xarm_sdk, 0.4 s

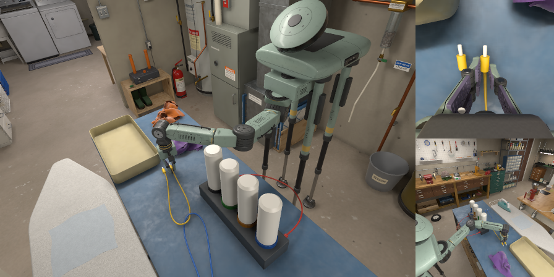R 818 -158 23, 0 0 -100, -97 23 0, 13. Base. Camera 1136 698 922, -42 -65 -64, -79 61 -9
arm.set_servo_cartesian([817.5, -158.0, 23.0, -179.9, 0.1, -103.5])
arm.set_gripper_position(93)
base.move(0.0, 0.0, 0.0)

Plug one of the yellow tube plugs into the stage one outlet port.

arm.set_servo_cartesian([816.6, -158.4, 47.5, -180.0, 0.1, -103.5])
arm.set_gripper_position(2)
base.move(0.1, 0.0, 0.0)
